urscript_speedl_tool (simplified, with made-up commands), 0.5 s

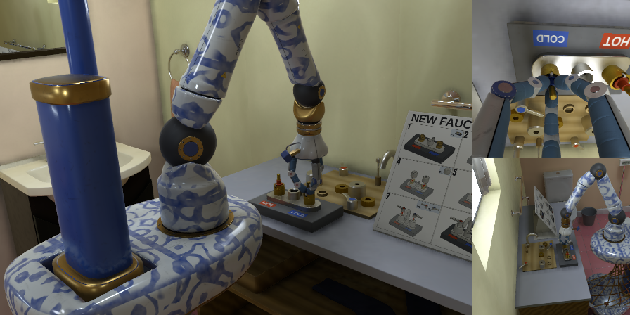R 154 453 1150, -1 100 8, -28 -8 96, 9, tips 0 -11 145, 10 7 146, -12 7 146. Base. Camera 539, -2 30 95, 100 7 0

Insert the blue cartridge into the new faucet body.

speedl(in_tool([0.000, 0.000, 0.000, 0.00, 0.00, 0.00]), a=5)
rq_move(152)
set_thumb([0.000, -0.052, 0.003])
set_index([0.045, 0.024, -0.001])
set_middle([-0.037, 0.023, 0.000])
set_base([0.000, 0.000, 0.000])
